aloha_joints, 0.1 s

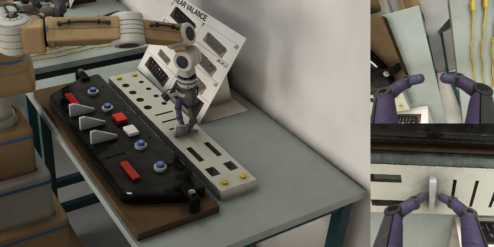R joints 93 20 -126 46 -64 25 31, 511 -346 48, 0 0 -100, 0 100 0, 22, tips 0 -19 146, 0 19 146. L joints 116 44 -118 121 -72 9 64, 338 299 141, 0 0 -100, 17 98 0, 26, tips 0 22 130, 0 -21 130. Torso joints 532. Base. Camera -308 -1707 1031, 44 73 -52, 87 -50 4
[2.021, 0.776, -2.068, 2.118, -1.256, 0.162, 1.118, 0.21, 0.000, 0.022, 0.130, 0.000, -0.021, 0.130, 1.622, 0.350, -2.198, 0.795, -1.122, 0.440, 0.534, 0.17, 0.000, -0.019, 0.146, 0.000, 0.019, 0.146, 0.532, 0.000, 0.000, 0.000]

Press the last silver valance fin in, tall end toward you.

[2.021, 0.776, -2.068, 2.119, -1.256, 0.162, 1.119, 0.21, 0.000, 0.022, 0.130, 0.000, -0.021, 0.131, 1.597, 0.343, -2.200, 0.774, -1.103, 0.437, 0.532, 0.09, 0.000, -0.015, 0.146, 0.000, 0.014, 0.146, 0.532, 0.000, 0.000, 0.000]
